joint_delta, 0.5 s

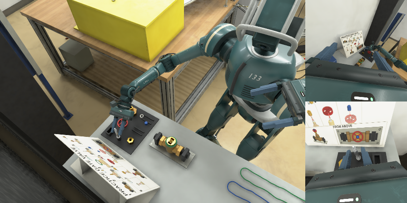R joints 45 36 -37 77 -112 47 -22, 665 -208 75, 66 49 -57, 59 -80 0, 30. L joints 38 93 34 139 -71 67 36, 297 224 497, 85 -46 -26, -48 -88 -3, 110. Torso joints 408. Base. Camera 716 440 1077, -23 -56 -79, -87 49 -10

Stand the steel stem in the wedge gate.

R500500501500501501501470 B500500500
